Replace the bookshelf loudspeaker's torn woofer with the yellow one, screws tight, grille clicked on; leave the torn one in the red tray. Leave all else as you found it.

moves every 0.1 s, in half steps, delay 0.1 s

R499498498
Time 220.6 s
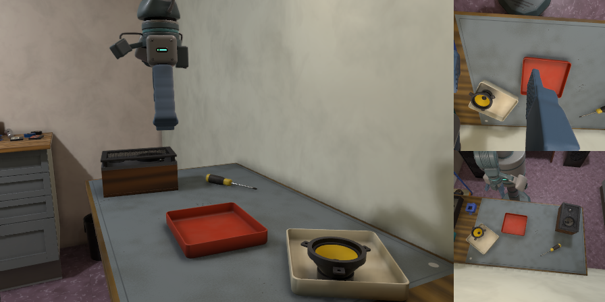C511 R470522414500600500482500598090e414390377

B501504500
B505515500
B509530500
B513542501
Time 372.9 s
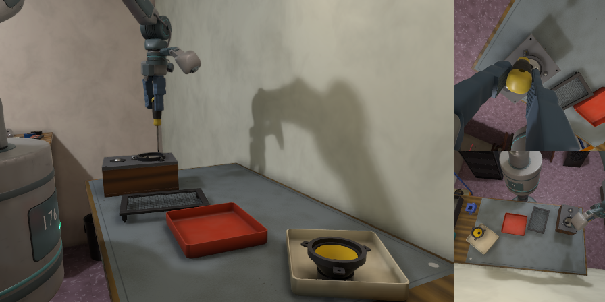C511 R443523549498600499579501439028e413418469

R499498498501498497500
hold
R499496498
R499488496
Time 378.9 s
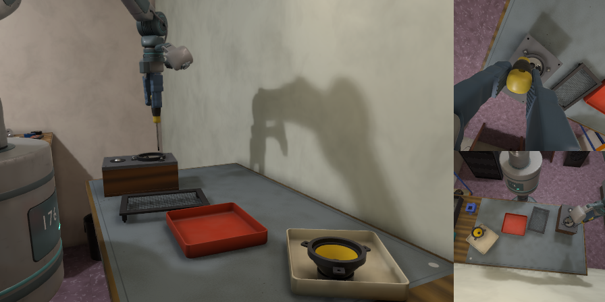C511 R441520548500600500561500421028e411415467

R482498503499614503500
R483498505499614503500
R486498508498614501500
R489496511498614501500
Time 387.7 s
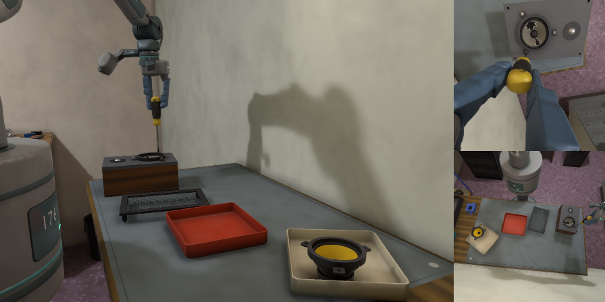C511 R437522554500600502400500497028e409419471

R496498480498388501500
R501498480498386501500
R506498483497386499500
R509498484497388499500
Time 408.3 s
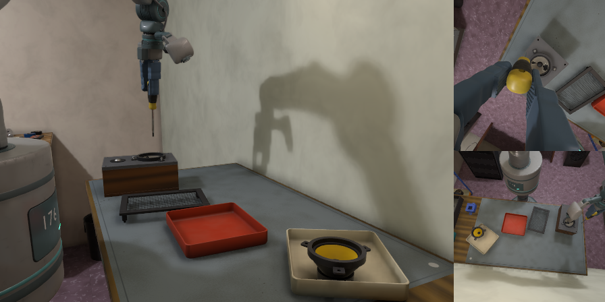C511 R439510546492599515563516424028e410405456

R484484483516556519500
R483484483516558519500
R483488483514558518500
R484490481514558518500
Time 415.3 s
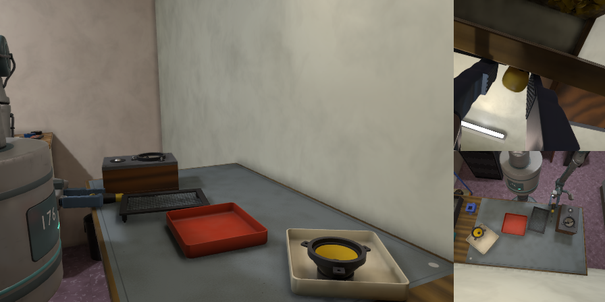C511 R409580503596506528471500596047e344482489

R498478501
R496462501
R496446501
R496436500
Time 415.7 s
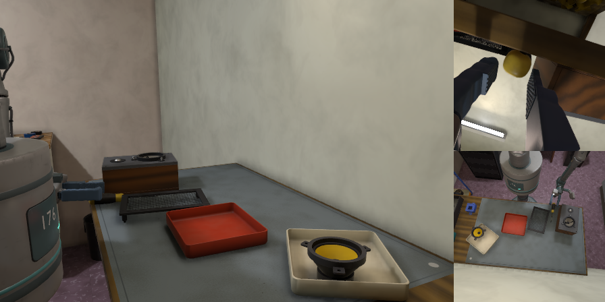C511 R408575504596506529471500596047e344477489

R497434497
R497442497
R497460499
R498480501
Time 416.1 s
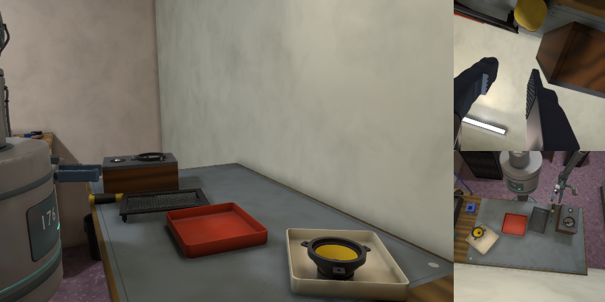C511 R407561504596507529471500596047e344464487

hold
hold
hold
R506476504497494510483
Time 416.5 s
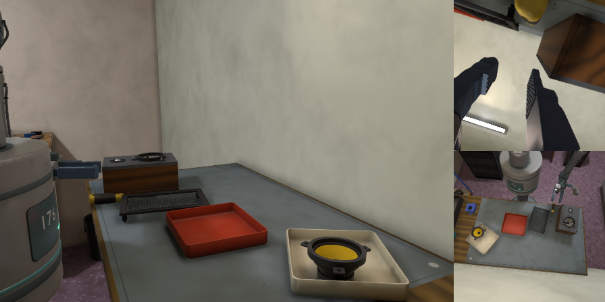C511 R407560504596506528471500596047e344462487

R509452512494486522500
R513436516492480533500
R514430520490476539500
R517434521489474543500
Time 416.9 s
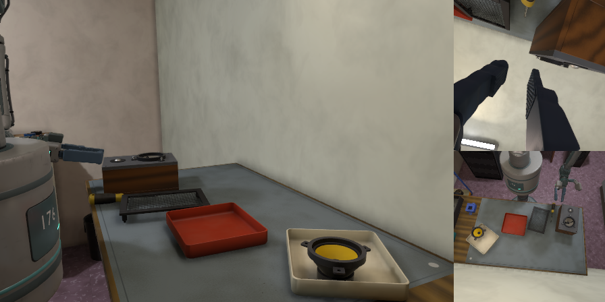C511 R409549507589525539460499592030e349443483

R519446525488472546500
R517462528486470546500
R516476530484468545500
R519486531480464542500
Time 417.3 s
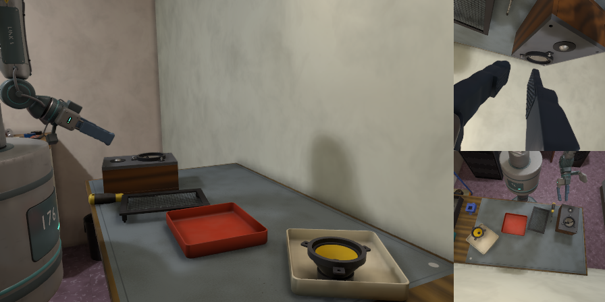C511 R413539513564556552442491581030e370412467

R520492533479464539500
R521496531475468536500
R521500531475474534500
R523504532473482534500
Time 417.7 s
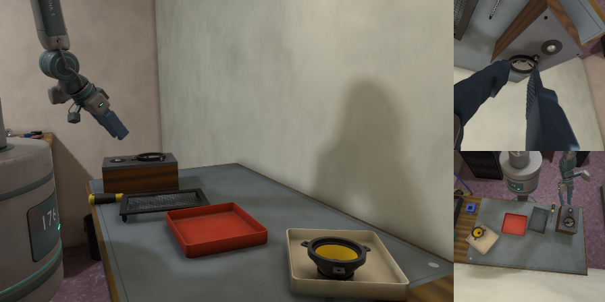C511 R418538520532579553427485567030e390399453

R523508530474490536500
R522508528473492534500
R521510526470488533500
R519514525470480527500
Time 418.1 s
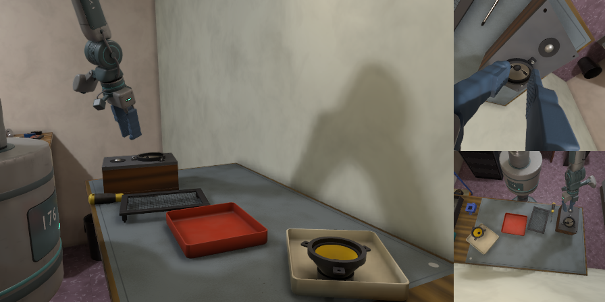C511 R423540526509592539426480564030e402400453

R517520521471472518500
R517526515472464507500
R514528514475464501500
R511530511482470498500
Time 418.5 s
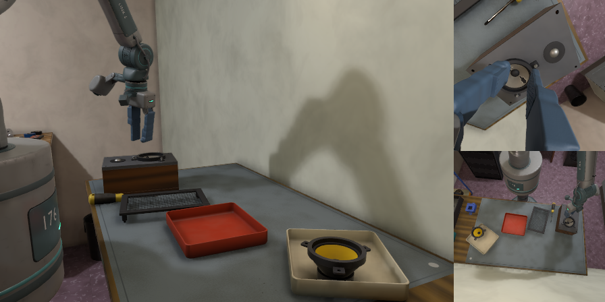C511 R428545531491598517416483552030e410410462

R507532508488478496500
R505528507494488496500
R502522506497496499500
R501512502
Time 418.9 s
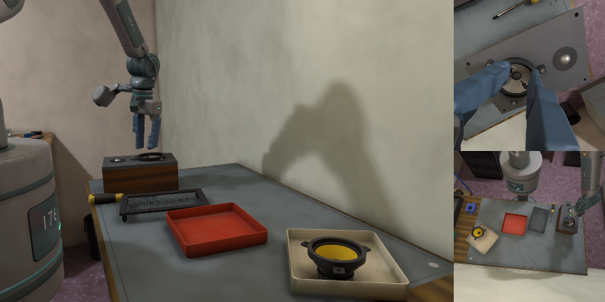C511 R430552534491600504408490538030e413418470

hold
hold
R497496497
hold
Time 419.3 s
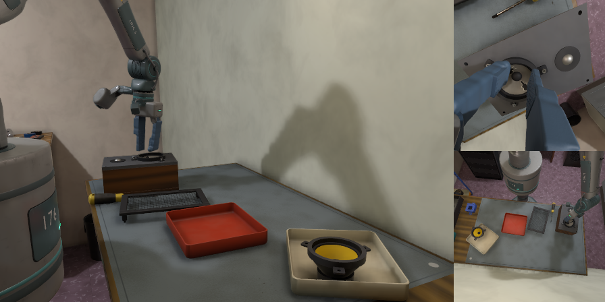C511 R430553534491599504408490538030e413420471

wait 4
R497496497
hold
hold
hold
R500502506
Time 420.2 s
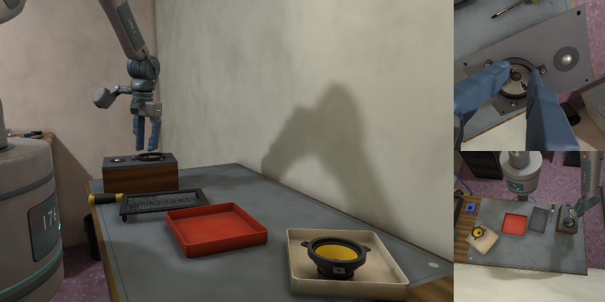C511 R430553534491599504408490538030e413420471

R503506514
R506512521
R507512523
R504514520
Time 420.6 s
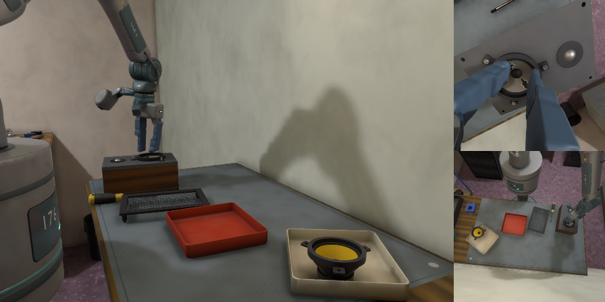C511 R431555537491599504408490538030e414423473

R501514514501500497500
R500514506
R498510501
R499504498
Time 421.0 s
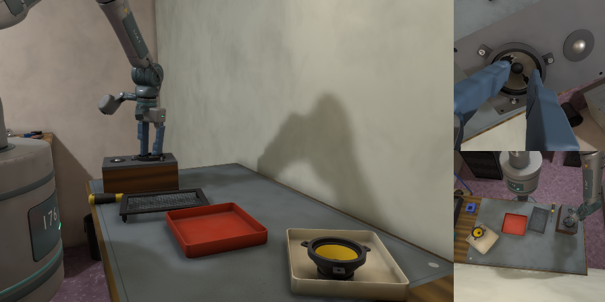C511 R432559541491600503408491538030e414427476

hold
hold
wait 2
R499498498
R499500498
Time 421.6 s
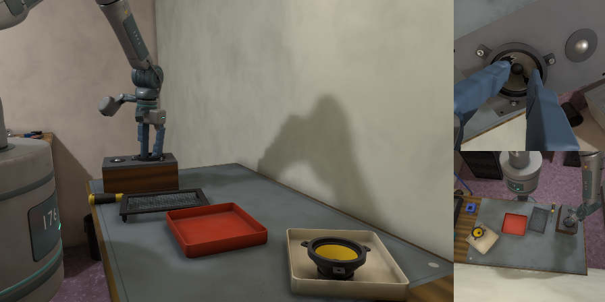C511 R432560541492600504408491538030e414427476

R497502497
R497504497
hold
R499502498
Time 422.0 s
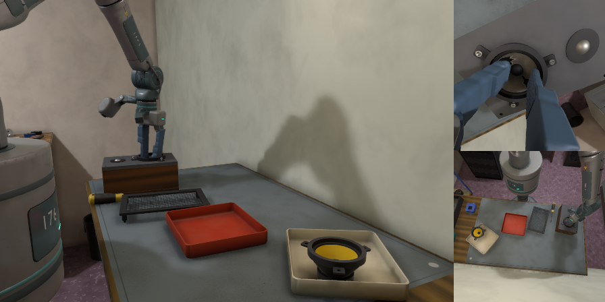C511 R432561541492600504408491538030e414428477

R499498498
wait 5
R497496499
R496494500
R493492498501498502500
hold
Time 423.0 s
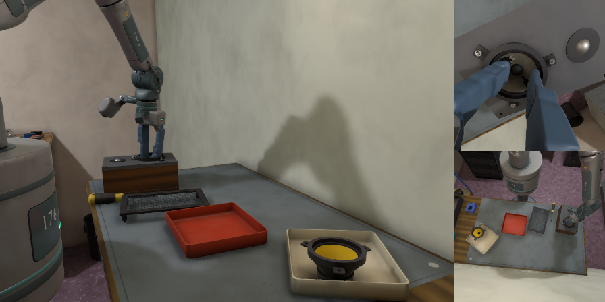C511 R431561541492600504408491538030e414428477

R497496497500500500500
hold
hold
R499496498500500500515
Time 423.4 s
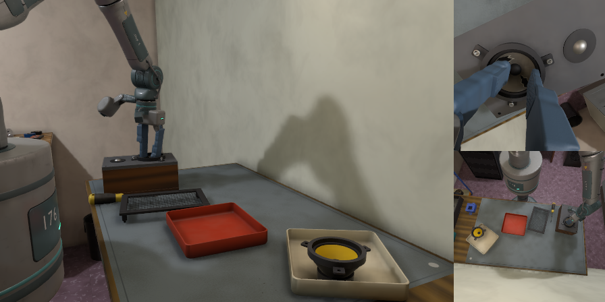C511 R431560541491600504408490538030e414428477

hold
hold
hold
hold
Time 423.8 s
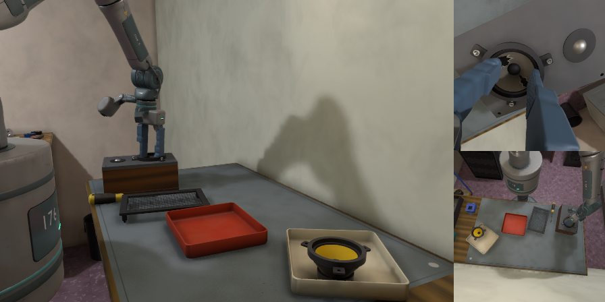C511 R431560541491600504408490538043e414428477

hold
hold
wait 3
R499494498
R499492498
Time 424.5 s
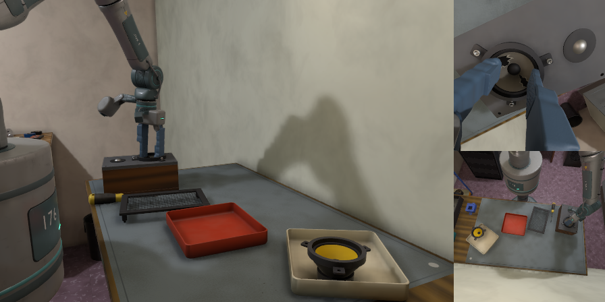C511 R431560541491600504408490538043e414428477

hold
R497492499
hold
hold
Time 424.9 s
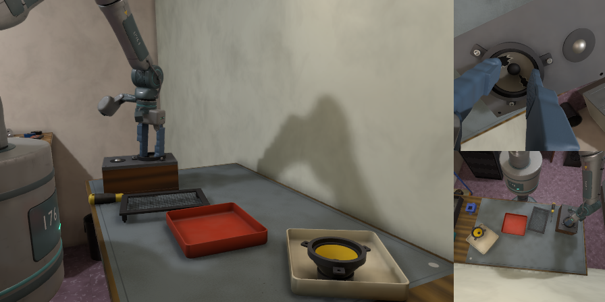C511 R431560541491599504408490538043e414428477

R499494496
hold
R499492498
R499492498
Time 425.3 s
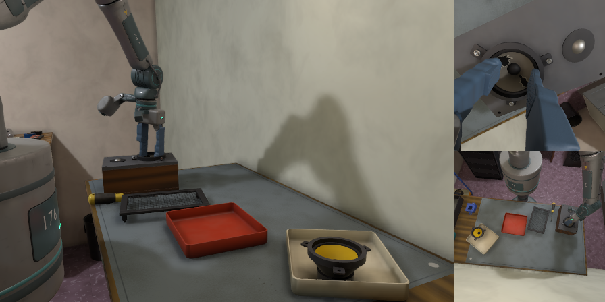C511 R431560541491599504408490538043e414427476

R499490498
R499490496
R499490498
R499490498
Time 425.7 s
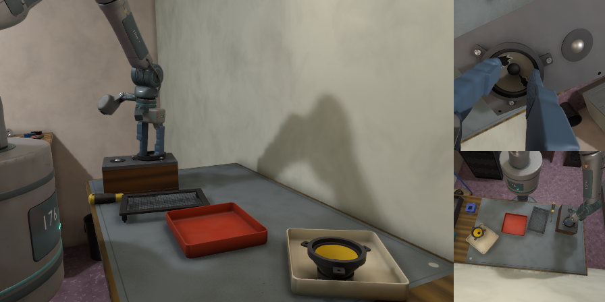C511 R431559541491599504408490538043e414427476

R499490498
R499490496
R499490496
hold
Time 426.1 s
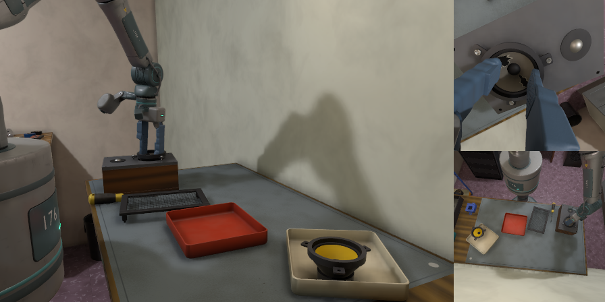C511 R431558541491599504408490538043e414426476

hold
R497494499
hold
R499494498
hold
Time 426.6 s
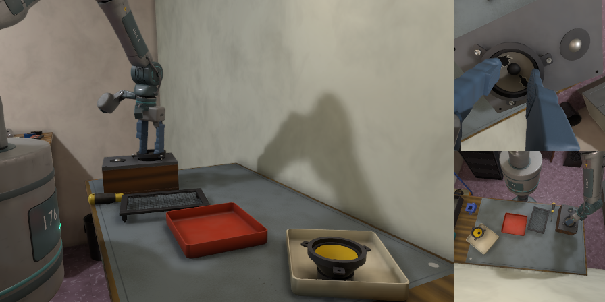C511 R431557541491599504408490538043e414426476

R499496496500498500500
R498496494500492500500
R498494494500486500500
R497494493500480500500
R497494493501478497500
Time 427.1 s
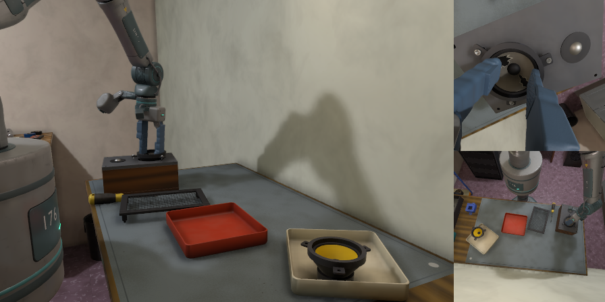C511 R431558541490599503406489532043e414426476

R497494493501478497500
R495494493500480500500
R497496493500482500500
R498496494500488500500
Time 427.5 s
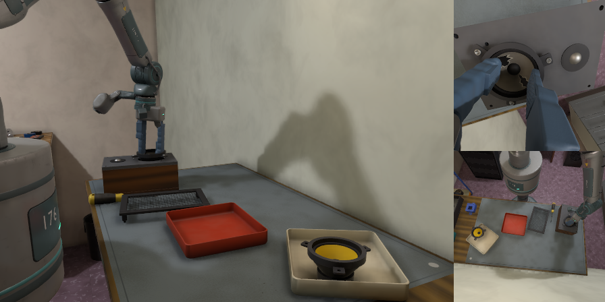C511 R430557540490599502402490516043e414426475

R499494496
hold
hold
R499496498
hold
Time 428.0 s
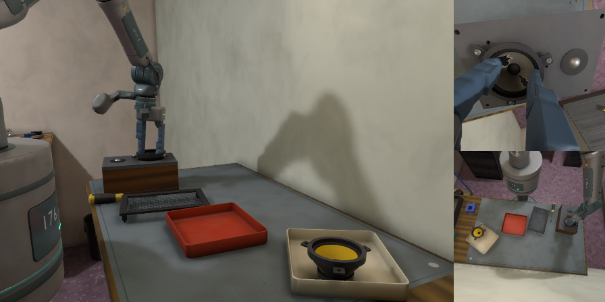C511 R430557539489599501401489511043e414426475

R499498498
R499498498
R499500498
R499500498
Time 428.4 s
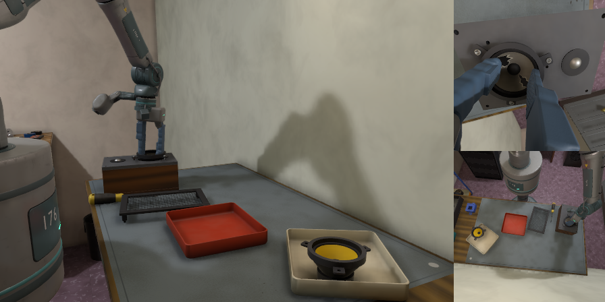C511 R430558539489599501401489511043e414426476

R499500496
R497500497
R497500497
R499500498
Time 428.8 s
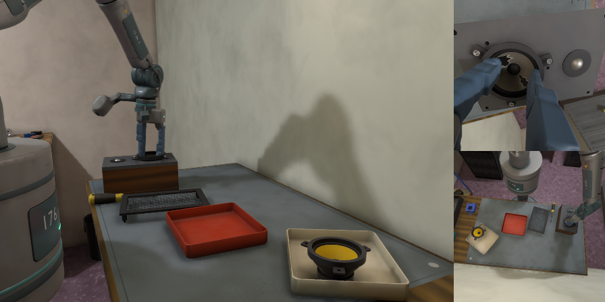C511 R430559539489599501401489511043e414427476

R499500498
R499500498
hold
hold
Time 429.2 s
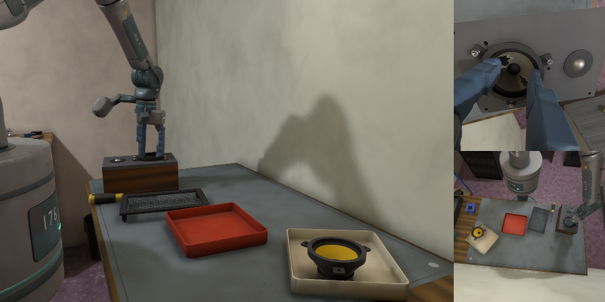C511 R430560539490599501401490511043e414428477

R499498496500500500490
hold
hold
hold
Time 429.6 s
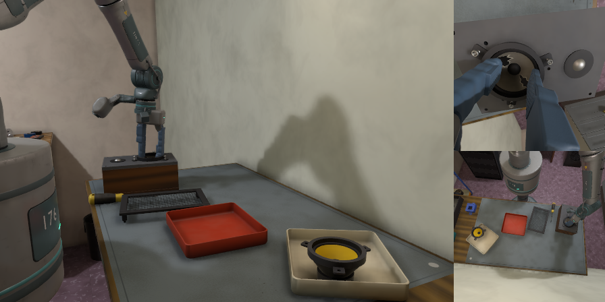C511 R430560539490600501401490511036e414428477

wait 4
R499498498
hold
R501494497
R503488497
R503482497
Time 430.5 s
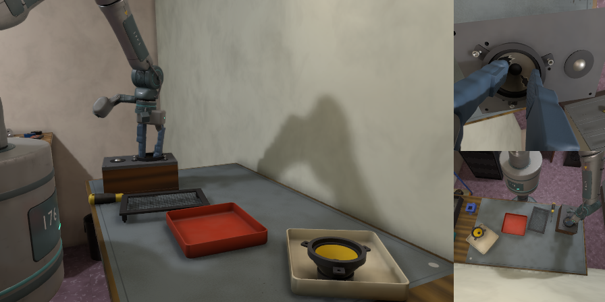C511 R431560539490599501401490511033e414428477

R501480497
R499482498
hold
hold
